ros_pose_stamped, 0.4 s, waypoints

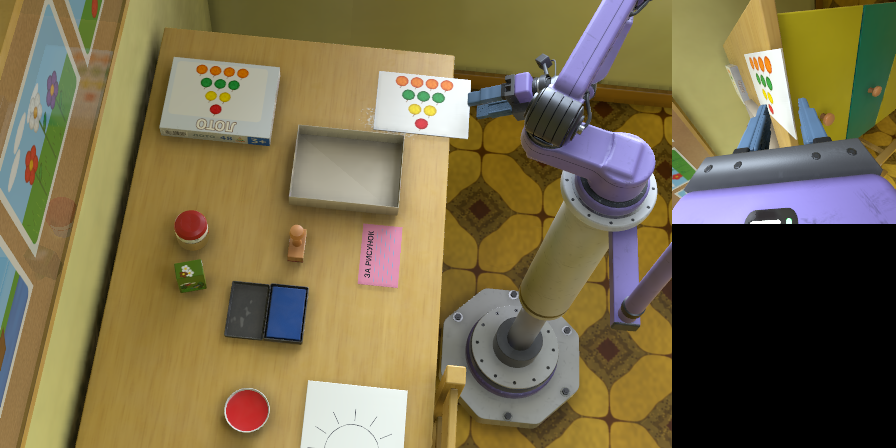R 208 -266 23, 86 0 -50, -50 0 -86, 40. Camera 435 862 1749, 2 -43 -90, -99 -10 3
pose: {position: {x: 0.2084, y: -0.2661, z: 0.0225}, orientation: {x: -0.613, y: 0.613, z: -0.354, w: 0.351}}
gripper: {position: 0.0404}

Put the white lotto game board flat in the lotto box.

pose: {position: {x: 0.2392, y: -0.2654, z: 0.0030}, orientation: {x: -0.613, y: 0.613, z: -0.354, w: 0.352}}
